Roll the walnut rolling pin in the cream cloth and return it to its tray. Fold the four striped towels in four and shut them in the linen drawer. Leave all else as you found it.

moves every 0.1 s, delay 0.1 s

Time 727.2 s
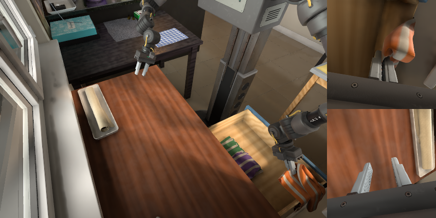C549 R466665460464585461424449459039e480603553 L648706329533570437532429437003e644594340

hold
L500500500
hold
hold
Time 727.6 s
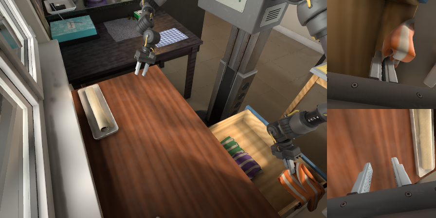C549 R466665460464585461424449459039e480603553 L648706330533569436532428438003e644595340

hold
L500500500
L501501499
L501502499
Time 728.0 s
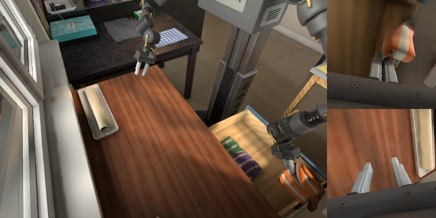C549 R465665460464585461424449459039e480603553 L648706330533569436532428438003e644596340

L500501499
hold
hold
hold
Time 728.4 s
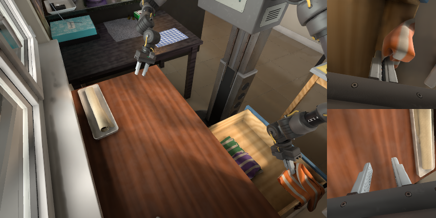C549 R466665460464585461424449459039e480603553 L648706330533569436532428438003e643596340

hold
hold
hold
L497501505
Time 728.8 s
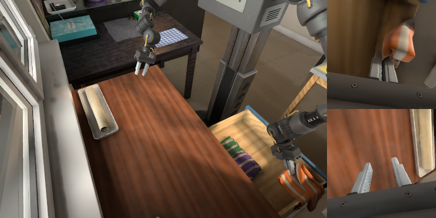C549 R466665460464585461424449459039e480603553 L648706330533569436532428438003e643596340

L493501512
L487502521501500500500
L483503526
L481504530
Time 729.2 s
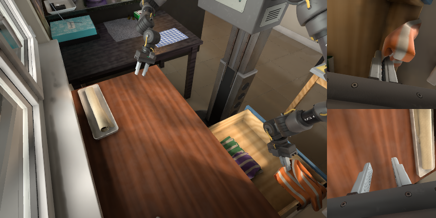C549 R466665459464585461424449459039e480603553 L644707335533570437532429438003e643598342

L480505532501500501500
L479508533502500501500
L479511534502500501500
L480514532503500502500
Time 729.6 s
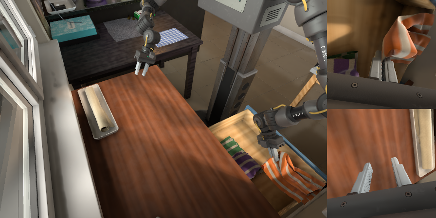C549 R466665460464585461424449459039e480603553 L636710348532572438533430436003e642604347

L482515530503500502500
L484518525504500502500
L488520521504500501500
L490521516503500502500
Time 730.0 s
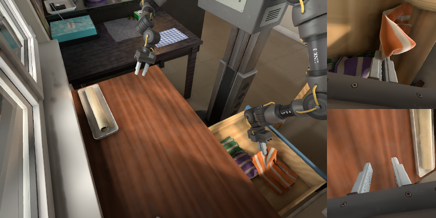C549 R465665460464585461424449459039e480603553 L629716359530575441534434433003e638612353

L492521514503500502500
L494517511503500502500
L495512508503500501500
hold
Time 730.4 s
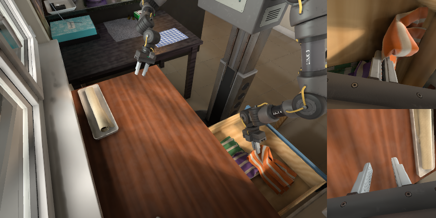C549 R465665460464585461424449459039e480603553 L626724364529578444536438431003e633617358

L499502501
hold
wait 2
L500502500500500500510
L500504500500500500509
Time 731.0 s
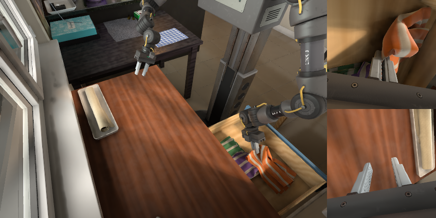C549 R465665460464585461424449459039e480603553 L626725365528579445536438430003e633617358

L500505501
L500504500500500500509
L500503500
hold
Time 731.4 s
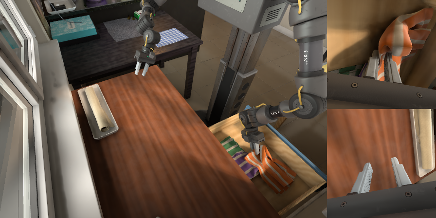C549 R465665460464585461424449459039e480603553 L626727365528579445536438430012e632618359

hold
hold
hold
L500498501
L498491504
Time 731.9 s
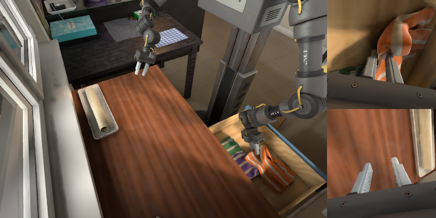C549 R465665460464585461424449459039e480603553 L626727365528579445536438430017e632618360

L496483508
L494478511
L494477512
L494477512
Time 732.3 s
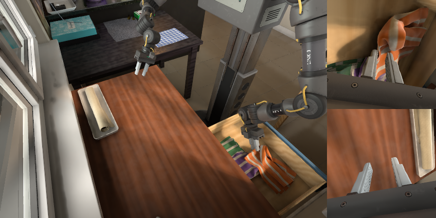C549 R465665460464585461424449459039e480603553 L624720368528579446536439430017e634617358

L495478510500500500500
L497483506503500502500
L499487502506500504500
L500485499509500505500
